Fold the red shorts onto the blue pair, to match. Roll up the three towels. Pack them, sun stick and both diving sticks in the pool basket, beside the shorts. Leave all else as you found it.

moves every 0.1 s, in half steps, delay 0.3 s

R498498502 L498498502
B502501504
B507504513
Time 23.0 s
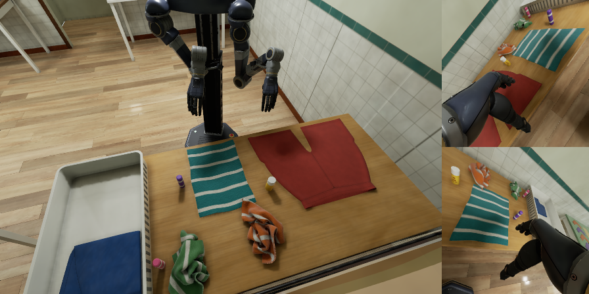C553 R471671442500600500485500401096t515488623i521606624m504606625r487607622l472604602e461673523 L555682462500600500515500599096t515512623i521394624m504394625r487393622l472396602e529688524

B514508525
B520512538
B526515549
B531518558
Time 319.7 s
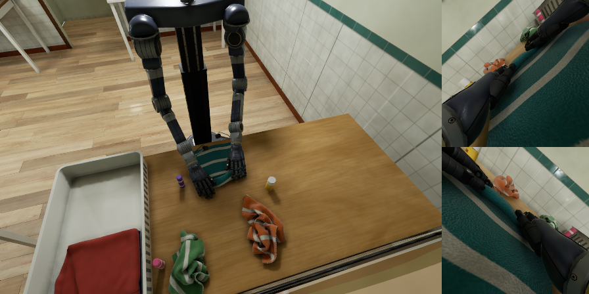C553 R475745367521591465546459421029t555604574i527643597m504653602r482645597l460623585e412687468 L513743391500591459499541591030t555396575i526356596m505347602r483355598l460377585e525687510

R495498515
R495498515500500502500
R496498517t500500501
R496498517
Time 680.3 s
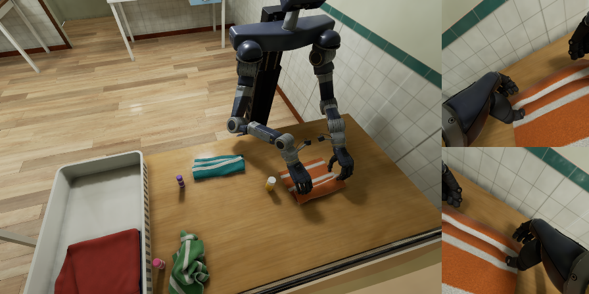C553 R594718355525595483533475409045t515517625i521577625m504576625r487577621l472579609e518702439 L637717371493595470467526590044t515482625i521424625m504423626r487423621l472421609e658705479

hold
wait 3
R490502531507500503500 L490502531509500504500
R482504559515500505500e487510517 L480504558516500507500
R480504568518500506500 L478504566518500506500
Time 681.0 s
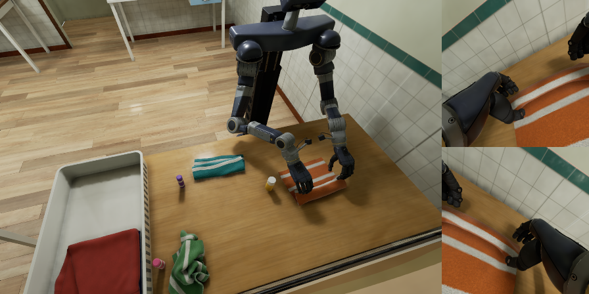C553 R594717355525595483534475409045t515517625i521577625m504576625r487577621l472579609e518702439 L637717371493595470467526590044t515482625i521424625m504423626r487423621l472421609e658705479

R481506563518500508500 L479506562520500506500
R484510557518500508500 L479508556520500508500
R484512550520500508500 L482510549520500508500e501500504
R485512546520498506500 L483512545520500506500e502498502
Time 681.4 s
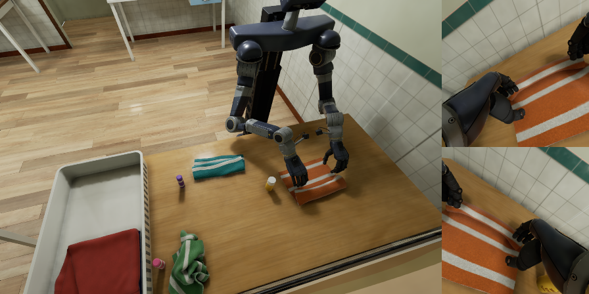C553 R590719369521598494534488407045t515517625i521577625m504576625r487577621l472579609e516705443 L632719385488598482465512593044t515482625i521424625m504423626r487423621l472421609e656708483

R487512542518498506500 L485512542518500506500
R488512537516500507500 L486514538516500507500
R489514535513500505500 L489514533513500505500
R490518531511500504500 L488518531511500504500
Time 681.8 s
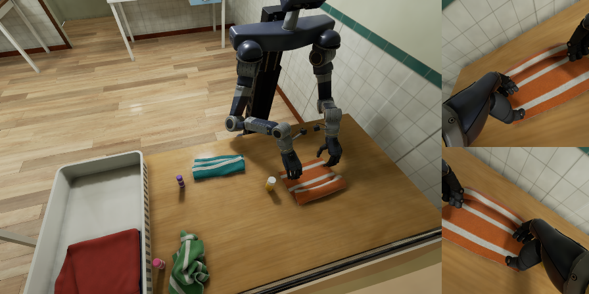C553 R586722379516598508535502406045t515517625i521577625m504576625r487577621l472579609e516706446 L628721395482598496465497594044t515482625i521424625m504423626r487423621l472421609e656708485

R491520526509500504500 L491518526509500502500
R493518516 L496518517507500503500
R497516507502500502500 L497516507504500501500
R499516504 L498514502
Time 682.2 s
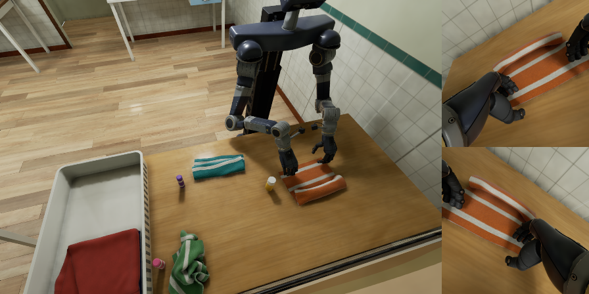C553 R584726386512598517534512407045t515517625i521577625m504576625r487577621l472579609e516708449 L625725402479598505465488593044t515482625i521424625m504423626r487423621l472421609e654710488

R500512502 L498514502
R500506502
hold
Lm500501500
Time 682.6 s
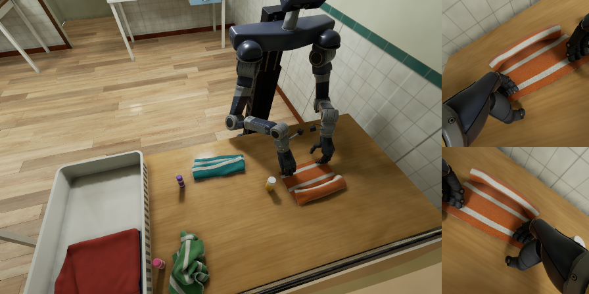C553 R584729387512598518534513407045t515517625i521577625m504576625r487577621l472579609e516709451 L625729403479597507465486593044t515482625i521424625m504423626r487423621l472421609e653711489

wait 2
R498500502 L500500502
R500502502
R500504502 L500502502
R500504502
R500504502502500500500m500501500
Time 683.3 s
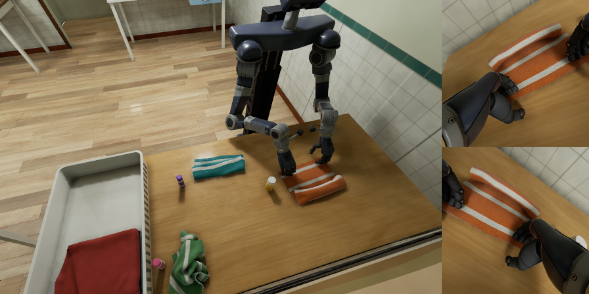C553 R584729387512598518534513407045t515517625i521577625m504576625r487577621l472579609e516709451 L625729403479597507465486593043t515482625i521424625m504424625r487423621l472421609e653711490

R501504504
hold
Rm500501501
Lm500499500
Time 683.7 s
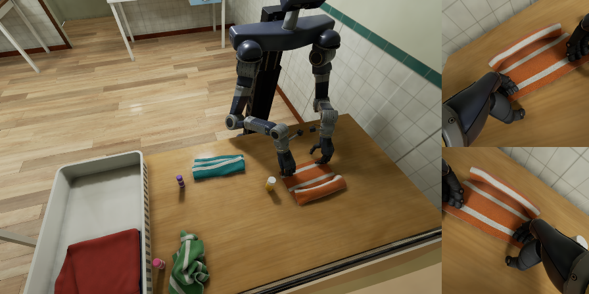C553 R584730387512598518534513407044t515517625i521577625m504576625r487577621l472579609e516709451 L625729403479598507465486593043t515482625i521424625m504424625r487423621l472421609e652711490

hold
L498500502
R498504511m500502501 L499500504500502500500m500499500r501500500
R498504517502502500500r501500501 L498500509500504500500
R496504519502504502500 L496500511500504500500
R494506520502506502500 L497500513500506500500
R494506520502506500500m500500501r500499500 L498502511500506502500m500501500
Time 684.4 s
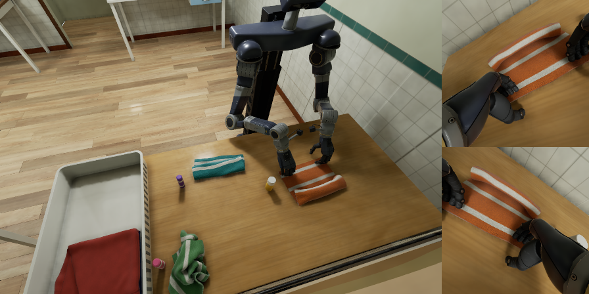C553 R584730388512598518534513407045t515517625i521577625m504577625r488577622l472579609e517710453 L625729403479598507466486593044t515482625i521424625m504423625r488423621l472421609e652711490

R494506522 L498502511500504502500r499501501
R494506522504504501500m500499501 L498500511500504500500
R494506522504506501500r499499499 L498502511502504500500
R496506521 L498502511502504500500
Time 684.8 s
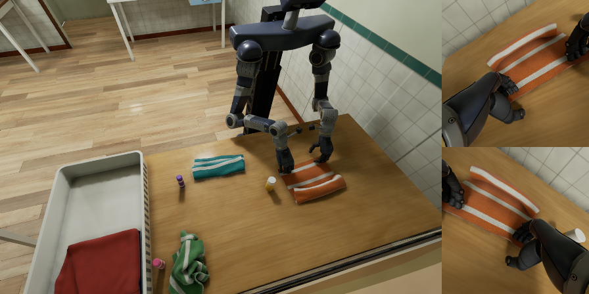C553 R583730392513598517531512406045t515517625i521577625m504577625r488577622l472579609e517711457 L624730406479597507470486594044t515482625i521424625m504423625r488423622l472421609e651712493

R496506519502504502500 L496502511500504500500
R497506513 L498502509
Lr500500499
R499506504
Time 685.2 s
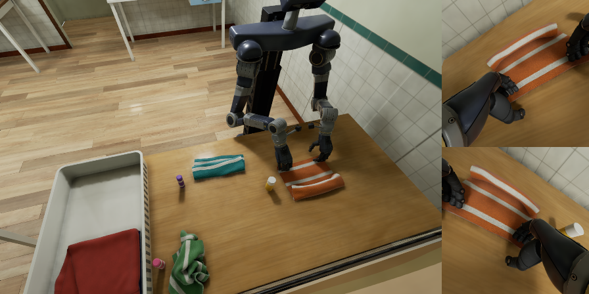C553 R582730396513598517527513405045t515517625i521577625m504576625r487576621l472579609e518713461 L624730408479598508473486595043t515482625i521424625m504424625r487424622l472421609e651713494

hold
Lr500499500 B499500500
Rm499500501r500500501 B493500500
B481500500
Lm499500501 B467500500
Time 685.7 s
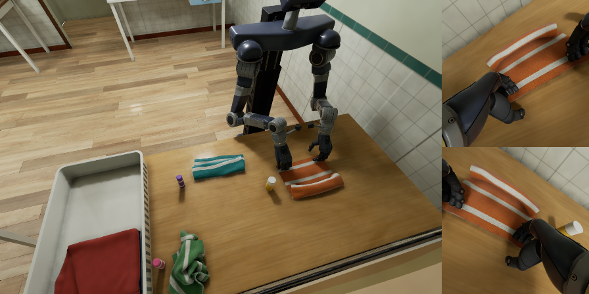C553 R582730396513598517527513405045t515517625i521577625m504576625r487576621l472579609e518713461 L624730408479598508473486595043t515482625i521424625m504424625r487424621l472421609e650713495

B456500501
B447500501
B442500500
B440500500
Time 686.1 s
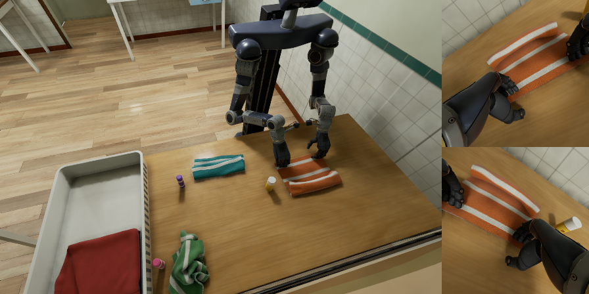C553 R579730405513598517527513405045t515517625i521577625m504576625r487577622l472579609e515713474 L622730417480598508473486595043t515482625i521424625m504424625r487423621l472421609e647713508

Rm500499500r500500499 B441500501
Lm501501500r500501501 B446500501
B454499500
B463499500
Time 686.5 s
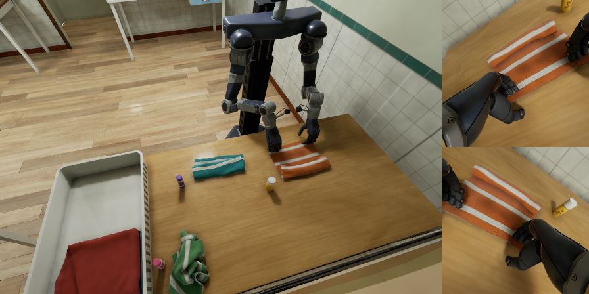C553 R572730431513598517527513405045t515517625i521577625m504576626r487576622l472579609e508713499 L615729443479598508473486595044t515482625i521424625m503424626r487423621l472421609e640713533

B475500500
B489501500
hold
Rm500501500 Lr500500499
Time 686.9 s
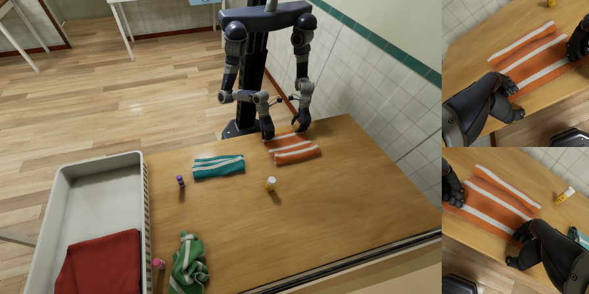C553 R567730450513598517527513405044t515517625i521577625m504576625r487576621l472579609e503713515 L609729462479598508473486595043t515482625i521424625m504424625r487424622l472421609e635713549

Rr500501501
Rm500505502 L498500502500502500500
Ri500500501 Lm499497501r500497500
Rm500505502r500502501 Lm499497501
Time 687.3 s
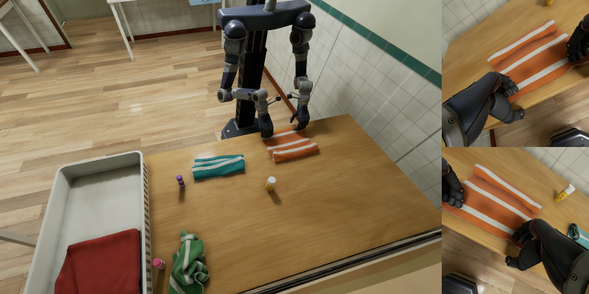C553 R567730451513598518527514405042t515517625i521576625m504572624r487575621l472579609e503713516 L609730463479597508473486595042t515482625i521424625m504427625r488426621l472421609e635713549

Rm500505501r500502501 Lr500498501
Rm500506502 Lm500497501
hold
R500500502500500500500i500500499m500506501r500502500 L500500502m500496501
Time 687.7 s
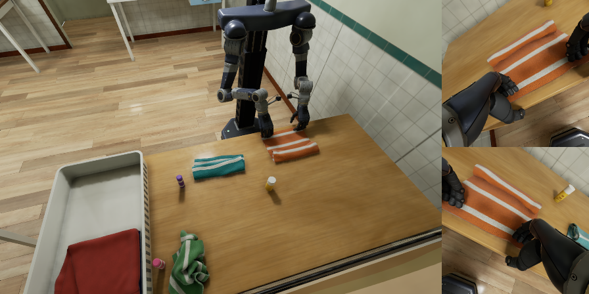C553 R567730451513598517527513405043t515517625i521576626m504574625r487576622l472579609e503713516 L609730463480598508474486595043t515482625i521424625m504425625r488423622l472421609e635713550

R498500509m500506501r500502500 L498500509
R496502517m500505501 L496500517
R493502522 L493500522m500498500
R493504526 L493502524r500501500
R493504526m500499500r500499500 L493502526m500501500
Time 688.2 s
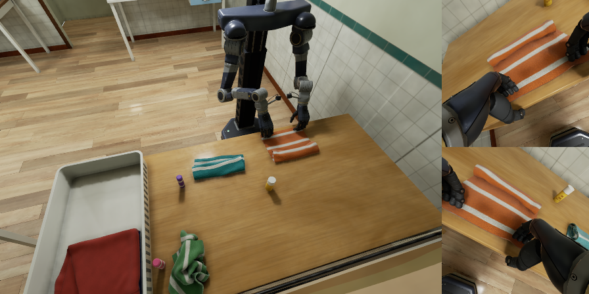C553 R566730452513598517527513404046t515517625i521576625m504580626r487578622l472579609e504713518 L609729464480598508474486595044t515482625i521424625m504422626r488422622l472421609e634713551

R493504526m500498500 L493502526
R493504524m500497500 L493502524m500502500r500501499
R493504524m500497500r500498499 L493502524r500501499
R493504526502502500500m499497500 L493502524
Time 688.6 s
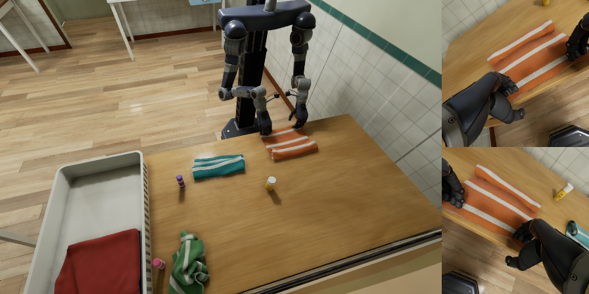C553 R565729457513598517527513404046t515517625i521576625m504580626r487578622l472579609e505715524 L607729469480598508474487596044t515482625i521424625m504422625r488422622l472421609e631715556

R493504526m499497500 L493502524m500501500r500501500
R496502517 L496502517m500501500
hold
Rm500499500r500501501 Lm500501500
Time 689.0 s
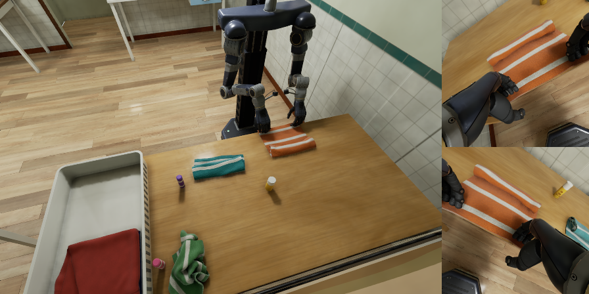C553 R564730462513598517526513404045t515517625i521576625m504577625r487576621l472579609e508716532 L606730474480598508474487596044t515482625i521424625m504423625r488423621l472421609e627716560

R498502502502500500500
R498502502
Lr500499501
Rm501500501
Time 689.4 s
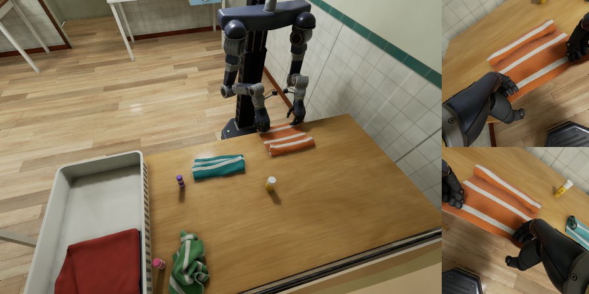C553 R563730463513598517526513404044t515517625i521576625m504575625r488576622l472579609e509716532 L606730475479598508474486595043t515482625i521424625m504424625r488424621l472421609e626716561

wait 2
Rm500501500r500501500 Lr499499500
Re510500506 Lm500499501
R499500504493500497500m500502500 L499498504491500498500
R498496509480500494500 L497494507478500494500
R498494509474500491500 L498494509472500492500
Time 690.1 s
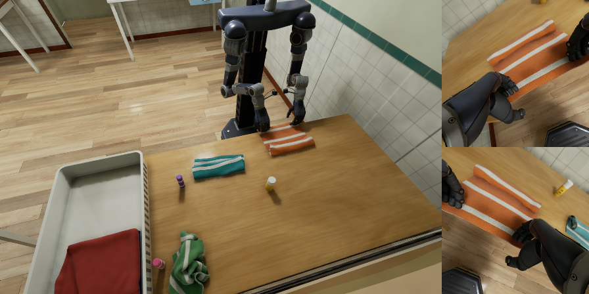C553 R563730463513598517526513404044t515517625i521576625m504575625r488576622l472579609e509716533 L606730475480598508474486595043t515482625i521424625m504424625r487424622l472421609e626716561

R497498507470500492500e543484603 L498498509470500492500r501500500
R497504505470500492500 L499504504470500492500m500500499
R499508504470500492500r500499500 L498508502469500490500
R498510502470500492500 L499510504469500490500
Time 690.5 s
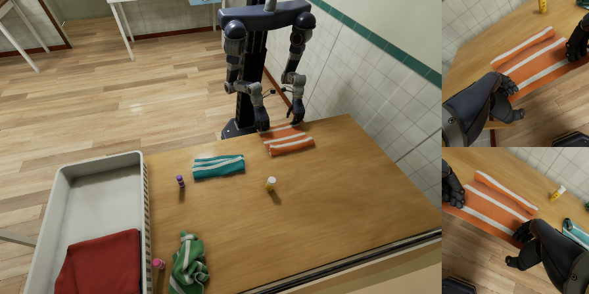C553 R563729463518598503526498404044t515517625i521576625m504576625r488577622l472579609e518715552 L606729475484598493474503596043t515482625i521424625m504424626r487423622l472421609e609715576

R499510504470500492500 L501510504470500492500
R499508504470500492500 L498510502470500492500
R500508502470500492500 L498508502470498492500
R500510500469500490500 L500508500470498492500
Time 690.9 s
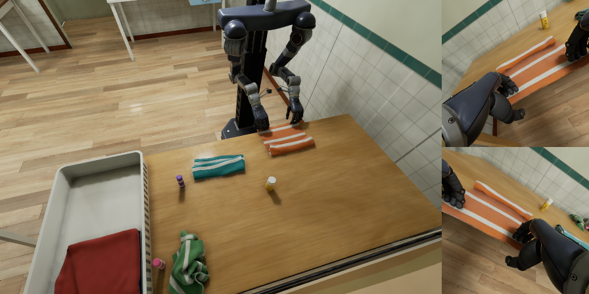C553 R563731463524595481526474407045t515517625i521576625m504577625r488576622l472579609e523707571 L606731475490595470475526593043t515482625i521424625m504424625r488423622l472421609e594708591

R500510498469500490500 L502510498470500492500
R501508496472502492500 L501508496470500492500
R503508493472502492500 L501508494470500492500
R502508491472500492500 L502508491472500492500
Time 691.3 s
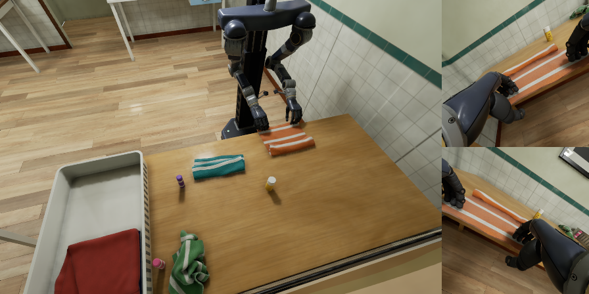C553 R563733463530586459524452416045t515517625i521576625m504577625r488576622l472579609e517703579 L606733474496586450477548584043t515482625i521424625m504424625r488423622l472421609e592703600

R502508489474500493500 L504508491476500493500
R503508487476500493500 L504508489478500494500
R505508485478500494500 L503508485478500494500
R504506489485500497500 L504506489485500495500
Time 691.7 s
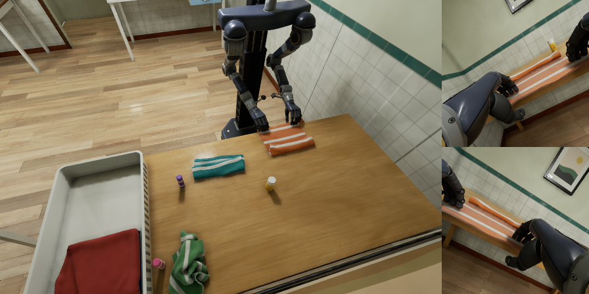C553 R564734460535574442520434428045t515517625i521576625m504577625r488576622l472579609e506704577 L607734472501573432481567572043t515482625i521424625m504424625r488423622l472421609e594703601

hold
L500498500498500500500
hold
Rt500503500m500498500r500498500l500499500 Lt500498500i500502500m500501500r500502500l500502500
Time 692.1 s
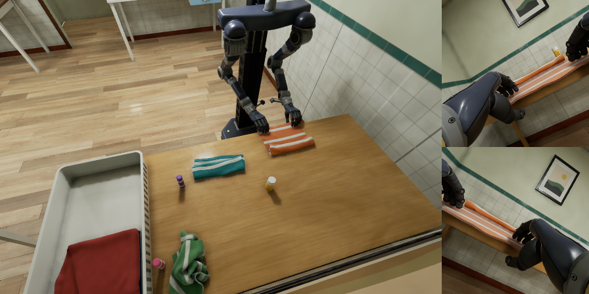C553 R565736457537564433518424437045t515517625i521576625m504577625r488576622l472579609e502706572 L607735469503564423483576563043t515482625i521424625m504424625r488423622l472421609e596705599

R500498502500502498500t500506500i500496501m500495500r500495500l500496500 L500500500t500495500i500505500m500505500r500505500l500505500
R502496500498502498500m500495500r500495500l500496500 L502498498t500495500i500505500r500505500l500506500
R500496500t500506500i500496500m500495500r500495500l500496500 Lt500495500i500505500m500504500r500505500l500505500
R500496502t500505500i500494500m500495500r500495500l500495500 L500496502t500495500i500505500m500504500r500505500l501505500
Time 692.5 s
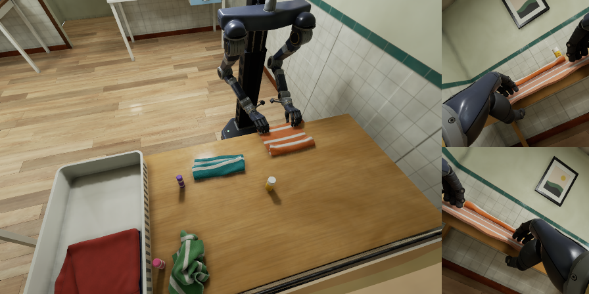C553 R565735457537564433517424437043t515518625i521576625m504575625r488575622l472578609e502706573 L607735469503563423483576562042t515481625i521425625m504424625r488424622l472422609e596705599

R501494504t500505500i500494500m500495500r500495500l500495500 L499494504t500495500i500505500m500504500r500505500l501505500
R501494504t500506500i500495500m500495500r500495500l500495500 L499494504t500495500i500505500m500504500r500505500l500505500
R499494504t500506500i500494500m500495500r500495500l500495500 L499494504t500495500i500505500m500504500r500505500l500505500
R499494504t500505500i500494500m500495500r500495500l500495500 Lt500495500i500505500m500504500r500505500l500505500
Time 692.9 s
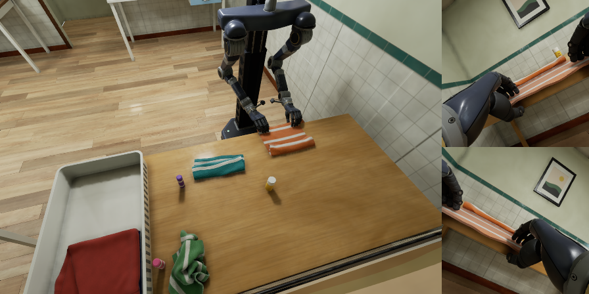C553 R565735457537563432517423438029t515525625i521570626m504569625r488568622l472572609e503706573 L608735469503564423483576562029t515475625i521432625m504430625r488431622l472429609e596705599

R498494502t500506500i500494500m500495500r500494500l500495500 L498496502t500495500i500506500m500504500r500506500l500505500
R500494502t500506500i500494500m500495500r500494500l500494500 L498494502t500495500i500506500m500504500r500506500l500505500
R501494504t500506500i500494500m500495500r500494500l500494500 L501494504t500495500i500506500m500504500r500506500l500505500
R499494504t500506500i500494500m500494500r500494500l500494500 L501494504t500495500i500506500m500505500r500506500l500505500
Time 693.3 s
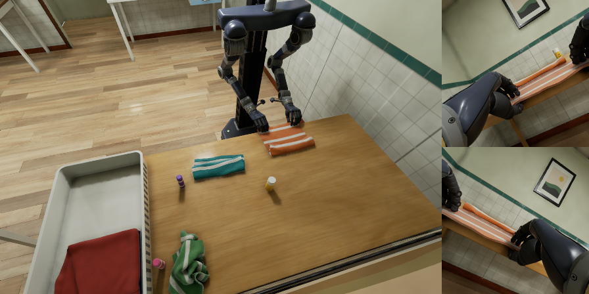C553 R565733458537563432517423438015t515532625i521562626m504562626r488562622l472565609e503705574 L607734469503564423483576562017t515469625i521438626m504436625r488438622l473436609e596704600

R499494504t500507499i500493499m500494499r500494500l500494500 L499494504t500495500i500506500r500506500l500505500
R499496504t500508499i500493499m500494499r500494500l500494500 L499494504t500494499i500507499m500505500r500506500l500505500
R499496504t500508499i500493499m500494499r500494499l500494500 L499496504t500493499i500508498m500505500r500506499l500505500
Rt500503499i500495499m500494500r500495499l501494500 L499498504t500491499i500505499m500505500r500505499l500505500
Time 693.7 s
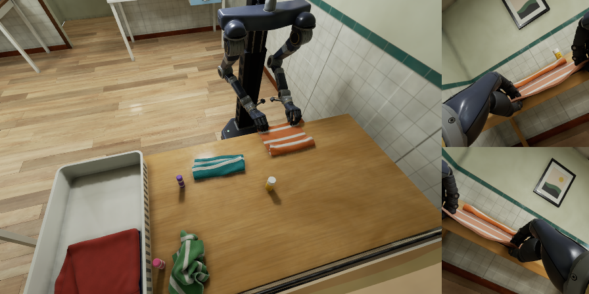C553 R565732458537563432517423438003t515538625i521556626m504556626r488554622l472558609e503705575 L607732470503564423483576562006t515464625i521444626m504441625r488445622l472442609e596704601

Ri500497499m500493499 L498498502t500496499m500505500l500505500
R498500502t500509497i499494498m500497498 Lm500505500
Rt501522493i499488496m500495497 Lm500506499
Rt503533487i498483493m500492495 Lt500491498i499506498m500501499
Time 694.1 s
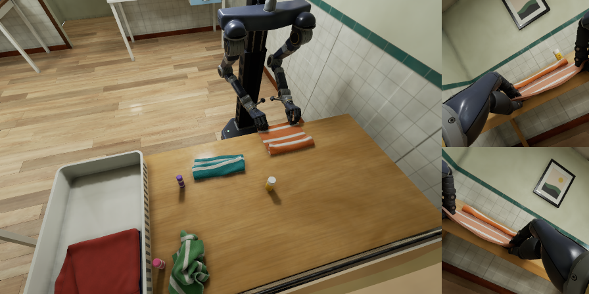C553 R564731459537563432517423438001t515537626i522553627m504553627r487548622l472550610e503705575 L607732471503564423483576562002t515463626i522446627m504446626r488452621l472449609e595703601

Rt504538482i497479491m501490494 Lt501478493i498512495m500503497
Ri497480491 Lt503467487i498518493m501507496
Lt504462482i498521491m501509495
Rt504537483m500490495 L500500502
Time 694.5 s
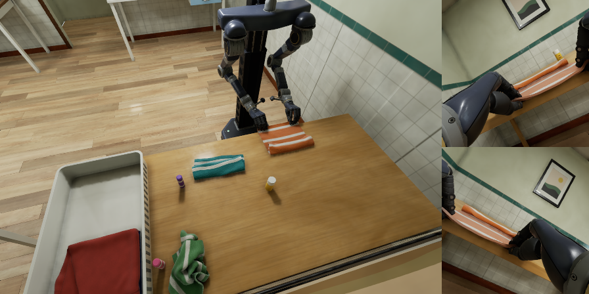C553 R564731459537563432517423438000t515538626i522552626m503552626r487548622l473549610e502704575 L607731470503564423483576562002t515465626i521447626m504448626r488453621l472451609e595704601

hold
hold
hold
hold
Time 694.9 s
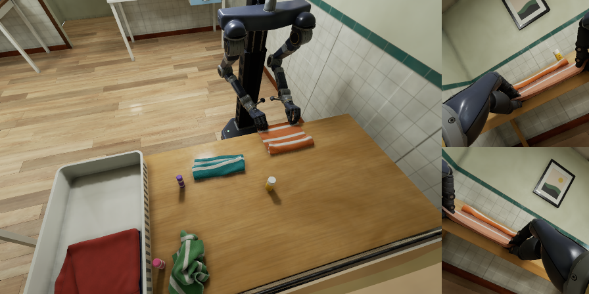C553 R564731459537563432517423438000t515540626i522553626m504552626r487548622l473549610e502704575 L607731471503563423483576562000t515463626i521447626m504449625r488453621l472451609e595703601

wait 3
R502492500 L500492500
R502482498 L500482498
R501476496502500500500 L502476498
R501474496 L502474498
R503470493504498501500 L503470495504498501500
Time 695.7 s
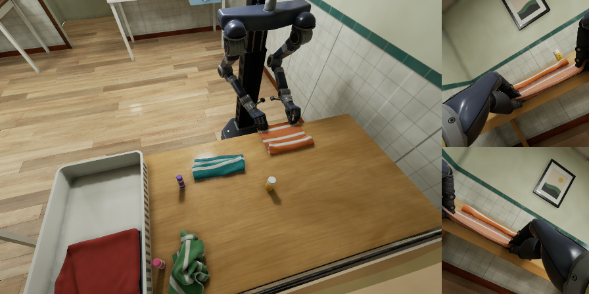C553 R565730459537563432517423438000t515540626i522553627m503552626r487547621l473549610e503704576 L607730470503564423483576562000t515463626i521447626m504449625r488453621l472451609e595703601

R502468491507498503500 L504470491507498503500
R502468489507500503500 L504470489507500503500
R503468487507500503500 L503468487507500503500
R504468483509500502500 L505466485509500502500
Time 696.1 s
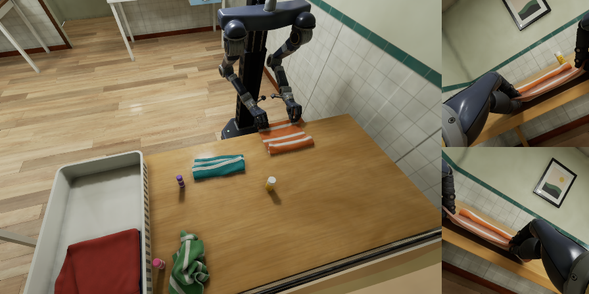C553 R565724458537566434518425436000t515540626i522553627m503552626r488547621l473549610e506704576 L607724469503565424482575564000t515463626i522447626m504449625r488453621l472451609e594703601

R506466480511500502500 L506466480511500502500
R507464478511500504500 L505466476511500504500
R509466474513500503500 L507466474513500503500
R508468472513500503500 L508468472513502503500
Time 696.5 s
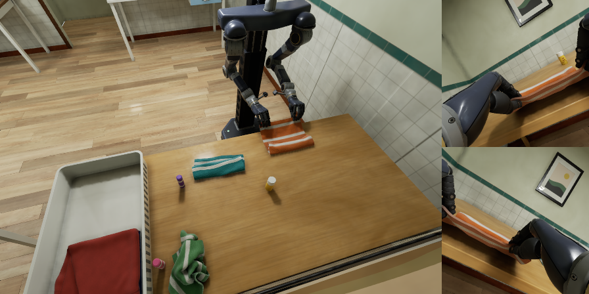C553 R566718454535570439519430431000t515540626i522553627m503552626r488547621l473549610e515706575 L608718466502570429481570569000t515463626i522447626m504449625r488453621l472451609e593705596

R508470470513500503500e525524443 L508470470513502503500
R511474467515500503500e506530425 L509474465515500505500
R511478465517500504500e474534401 L511476465518500506500
R509484465517498504500 L509484467517500504500
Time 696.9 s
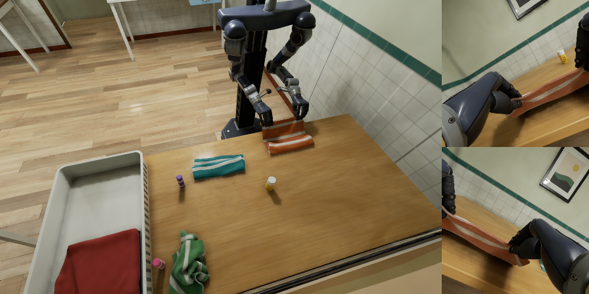C553 R568711448533577446521438424000t515540626i522553627m503552626r488547621l473549610e524710565 L610711460499577436479562575000t514462626i522447626m504449625r488453621l472451609e596711584

R507488468517498504500 L510490469517500504500
R509490465517500504500 L511490467517500504500
R510488461520500506500e425480351 L512486461519500504500
R511486457520500506500e453464359 L513484454520500506500
